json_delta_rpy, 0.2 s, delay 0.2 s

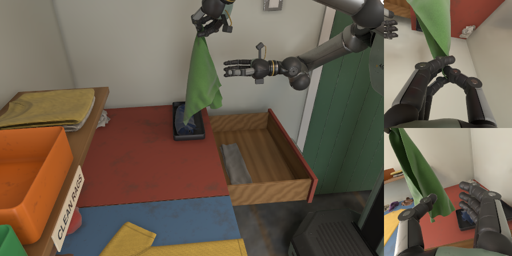R 625 -213 1107, 100 -6 -3, -7 -98 -21, 45, tips 0 -32 145, 23 30 147, 0 30 147, -23 30 147. L 745 -127 1290, 43 -58 -70, 90 37 24, 0, tips 0 -1 141, 23 4 142, 0 -14 149, -23 4 143. Base. Camera 839 796 1511, -5 -84 -54, -100 8 -3

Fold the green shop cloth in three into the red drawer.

{"right": {"grip": 0.36}}
